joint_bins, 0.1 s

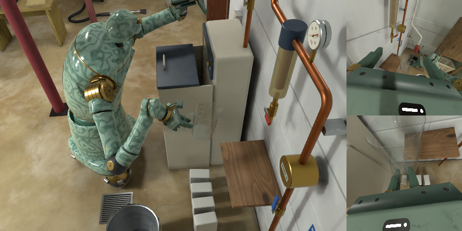R joints 53 49 4 137 102 -117 -121, 590 -288 778, 66 28 -70, 37 -93 -3, 21. L joints 125 31 -37 110 -117 80 0, 579 30 1115, 47 -86 -21, -88 -48 -1, 110. Torso joints 14. Camera 699 -1137 1755, -14 67 -73, 99 13 -6

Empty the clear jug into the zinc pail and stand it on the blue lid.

145 129 122 127 145 131 120 1 128 128 128 128 128 128 128 255 128
